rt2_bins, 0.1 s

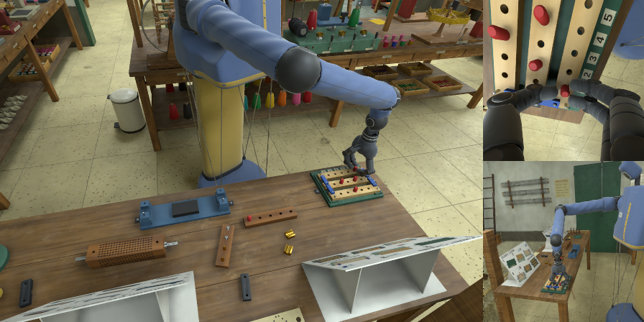R 741 130 43, 1 1 -100, -97 22 0, 17, tips 0 -20 158, 15 19 160, -15 19 160. Base. Camera 1098 -800 880, -57 45 -68, 60 80 2

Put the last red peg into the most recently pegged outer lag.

0 128 126 138 128 128 128 226 128 128 128 128 128 128 128 128 128 128 128 128
